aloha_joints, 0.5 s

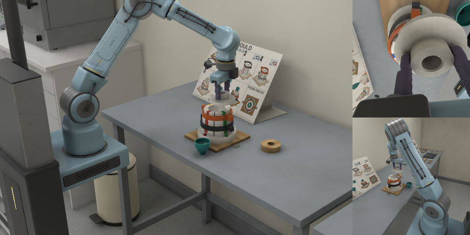R joints 8 34 -38 93 3 72 3, 503 -286 1050, 0 0 -100, -97 -25 0, 49. Torso joints 534. Base. Camera -694 -1514 1714, 56 72 -41, 78 -63 -4
[0.135, 0.589, -0.660, 1.618, 0.047, 1.257, 0.061, 0.68, 0.534, 0.000, 0.000, 0.000]

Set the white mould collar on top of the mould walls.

[0.039, 0.596, -0.647, 1.683, 0.089, 1.176, 0.163, 0.55, 0.534, 0.000, 0.000, 0.000]
